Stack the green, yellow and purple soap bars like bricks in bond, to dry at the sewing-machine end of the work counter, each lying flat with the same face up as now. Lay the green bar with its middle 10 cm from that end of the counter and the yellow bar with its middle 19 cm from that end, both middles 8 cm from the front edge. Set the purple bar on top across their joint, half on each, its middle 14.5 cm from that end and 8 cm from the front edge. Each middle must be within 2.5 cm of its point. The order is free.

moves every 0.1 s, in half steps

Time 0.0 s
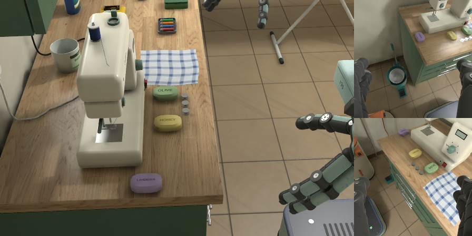C542 R540663546453564440420498560153t500408677i515590678m485590678e643566571 L553649388430566527528490595152t500592677i515409678m485409678e684569381

hold
R497502497t500504500i500497500m500497500
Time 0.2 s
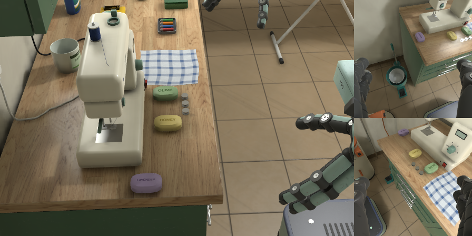C542 R540663546453564440420498560153t500408677i515590678m485590678e643566571 L553649388430566527528490595152t500592677i515409678m485409678e684569381

R488506492500502500500t500507500i500493500m500493500
R479512488501504497500t500510500i500490500m500490500
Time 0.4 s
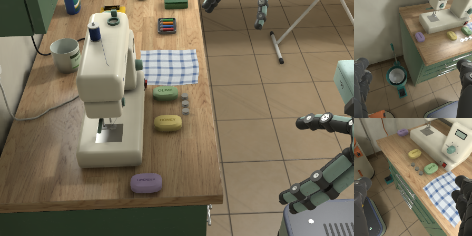C542 R538664545452564440421498561149t500414677i515585679m485585679e642566572 L553649388430566527528490595152t500592677i515409678m485409678e684569381

R475514483500508496500t500510500i500489500m500489500
R469516479500512496500t500509500i500489500m500489500
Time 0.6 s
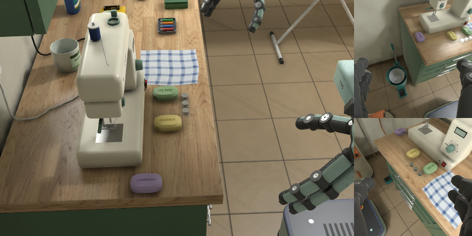C542 R535665543452565442423500563136t500420677i515578679m485578679e640567572 L553649388430566527528490595152t500592677i515409678m485409678e684569381

R464520474502516495500t500508500i500489500m500489500
R459524472504518494500t500506499i500490499m500490499
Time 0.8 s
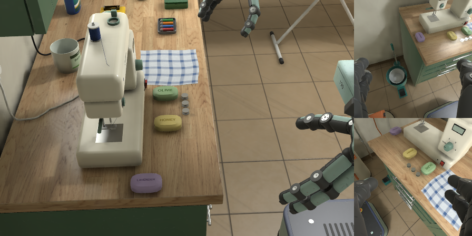C542 R531668541450567445427501568125t500425677i515571679m485571679e637567572 L553649388430566527528490595152t500592677i515409678m485409678e684569381

R454524470504520494500t500506499i500490499m500490499
R452528471504522494500t500506500i500489500m500489500
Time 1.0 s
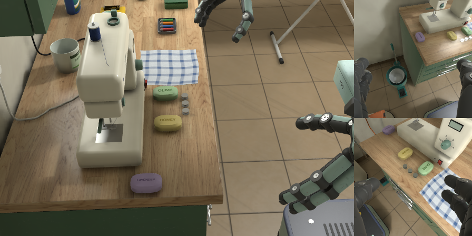C542 R526670538448569450432502573115t500428676i515565678m485565678e633568572 L553649388430566527528490595152t500592677i515409678m485409678e684569381

R455528472504524494500t500507500i500489500m500489500
R456528476505522496500t500508500i500488500m500488500
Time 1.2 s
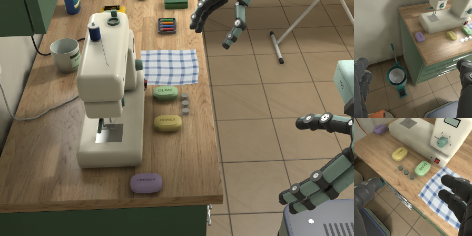C542 R521674535446571455438503579104t500432677i515559678m485559678e629569571 L553649388430566527528490595152t500592677i515409678m485409678e684569381

R459528477505522496500t500509500i500488500m500488500
R460530481506520495500t500509500i500495500m500495500
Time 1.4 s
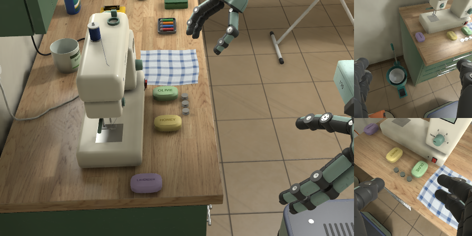C542 R518676533444572459443502582095t500436677i515553678m485553678e625570570 L553649388430566527528490595152t500592677i515409678m485409678e684569381

R461530482507520497500t500509500i500495500m500495500
R461528482505520498500t500509500i500497500m500497500
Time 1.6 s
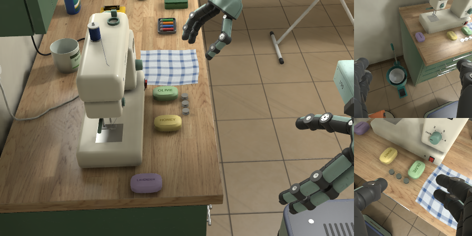C542 R513680531442574466451501587085t500443677i515550678m485550678e620570568 L553649388430566527528490595152t500592677i515409678m485409678e684569381

R464528483505520498500t500509500
R466528483507520497500t500501500i500496500m500496500
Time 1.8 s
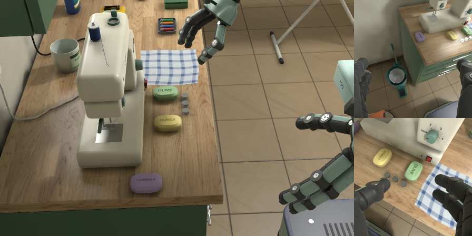C542 R509683529441576472457500590078t500448677i515549678m485549678e615571565 L553649388430566527528491595152t500592677i515409678m485409678e684569381

R468526482507520497500t500503500i500494500m500494500
R468524482507518497500t500502500i500499500m500499500
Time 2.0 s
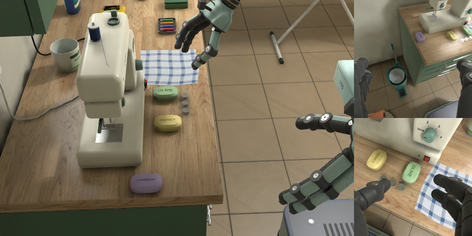C542 R505686528440577478463498593075t500448677i515545678m485545678e611571559 L553649388430566527528490595152t500592677i515409678m485409678e684569381

R468524484508518499500i500499500m500499500
R468524482506520499500t500502500i500503500m500503500
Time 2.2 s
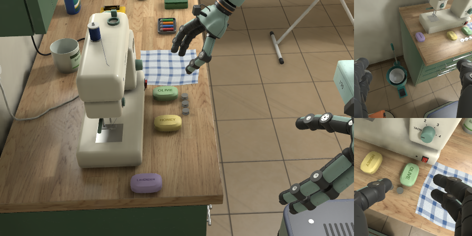C542 R502689526440578484469496595074t500450677i515546678m485546678e606571552 L553649388430566527528491595152t500592677i515409678m485409678e684569381

R469522481506520499500i500502500m500502500
R470522478508520499500
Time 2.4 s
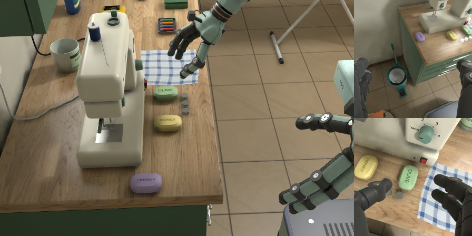C542 R498691524439579489476495597075t500450677i515547678m485547678e602572544 L553649388430566527528491595152t500592677i515409678m485409678e684569381

R470520478508520499500
R472520477509520500500
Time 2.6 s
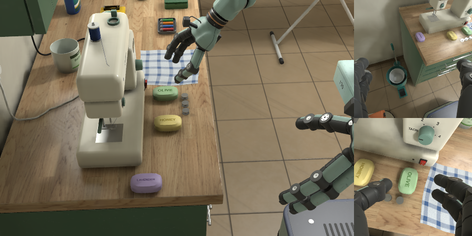C542 R495693522439579496483492598075t500450677i515547678m485547678e599573532 L553649388430566527528490595152t500592677i515409678m485409678e684569381

R474522481509520500500
R476524485507516501500
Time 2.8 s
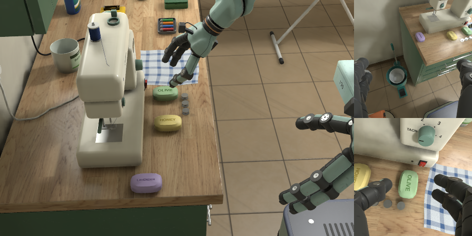C542 R493696520439579503490489599075t500451677i515547678m485547678e597576520 L553649388430566527528491595152t500592677i515409678m485409678e684569381

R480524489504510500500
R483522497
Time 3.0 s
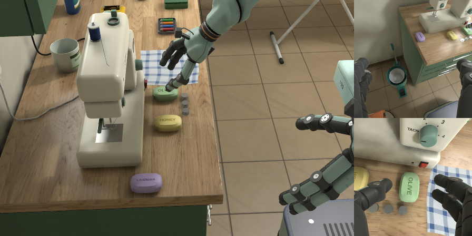C542 R490698519439579505493488599075t500451677i515547678m485547678e595579513 L553649388430566527528490595152t500592677i515409678m485409678e684569381

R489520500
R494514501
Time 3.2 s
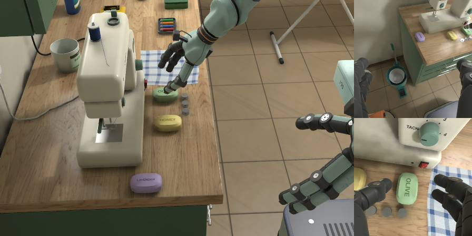C542 R489700519439579506493488599075t500451677i515547678m485547678e593580512 L553649388430566527528490595152t500592677i515409678m485409678e684569381

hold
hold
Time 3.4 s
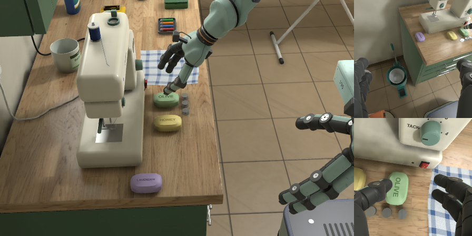C542 R489701519439579506493488599075t500451677i515547678m485547678e592581513 L553649388430566527528490595152t500592677i515409678m485409678e684569381

R501498497
R503498483
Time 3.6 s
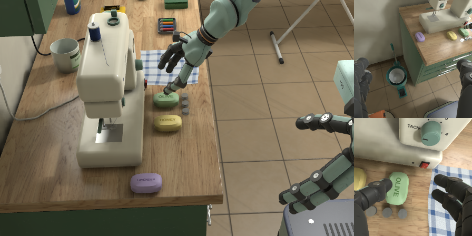C542 R489700519439579505493488599075t500451677i515547678m485547678e592581513 L553649388430566527528490595152t500592677i515409678m485409678e684569381

R506496469
R505498463
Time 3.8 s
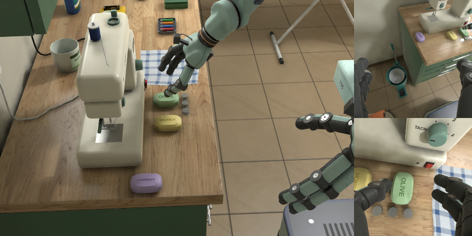C542 R490700515439579505493488599075t500451677i515547678m485547678e594581510 L553649388430566527528490595152t500592677i515409678m485409678e684569381

R505502467500498500500
R501504482
